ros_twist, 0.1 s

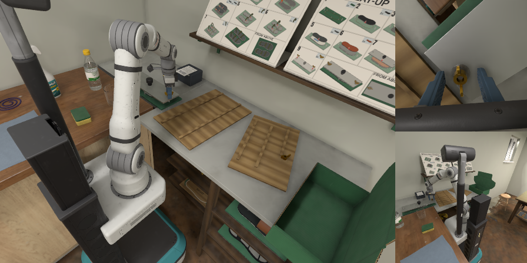R 470 227 63, 1 -1 -100, 56 83 0, 48. Base. Camera -182 -516 711, 57 46 -68, 68 -73 8

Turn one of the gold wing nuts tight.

twist: {linear: {x: -0.012, y: -0.022, z: 0.034}, angular: {x: 0.00, y: 0.00, z: 0.00}}
gripper: {position: 0.048}
cmd_vel: {linear: {x: 0.000, y: 0.000}, angular: {z: 0.00}}
